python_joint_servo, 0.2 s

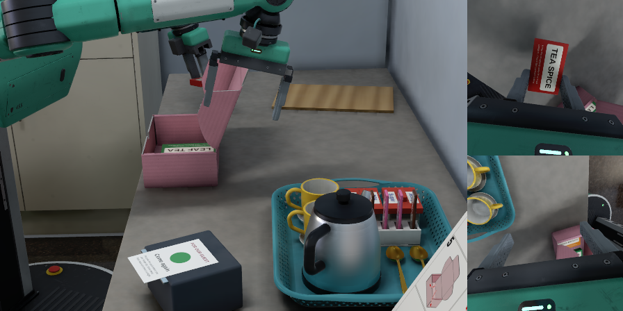R joints 108 17 -102 57 -69 107 -75, 701 -154 1012, -22 -10 -97, -89 -40 24, 110. L joints 119 54 -113 139 87 -83 143, 423 231 913, 24 11 -97, 84 -52 15, 49. Torso joints 512. Base. Camera 1208 -1266 1460, -39 83 -41, 91 42 -3
right.servo_j([1.882, 0.299, -1.783, 0.994, -1.203, 1.867, -1.308])
right.gripper.move(0.110)
left.servo_j([2.075, 0.941, -1.968, 2.433, 1.518, -1.446, 2.488])
left.gripper.move(0.049)
torso.move(0.512)
base.move(0.000, 0.000, 0.000)

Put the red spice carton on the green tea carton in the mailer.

left.servo_j([2.067, 0.784, -1.922, 2.465, 1.559, -1.435, 2.534])
left.gripper.move(0.046)
